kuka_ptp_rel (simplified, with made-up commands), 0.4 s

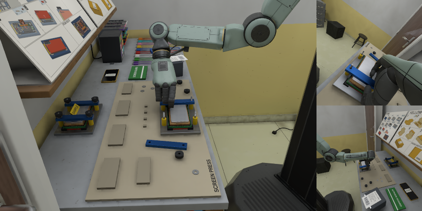R joints 31 23 70 39 -102 -96, 552 -143 44, -3 6 -100, 34 94 5, 19, tips 22 30 128, 23 83 130, 8 53 89, -13 48 79. Torso joints 731. Base. Camera 853 602 504, -28 -82 -50, -94 34 -3

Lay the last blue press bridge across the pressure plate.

PTP_REL {A1 -0.54, A2 0.02, A3 2.65, A4 0.43, A5 -1.71, A6 2.16}
GRIP(18.9)
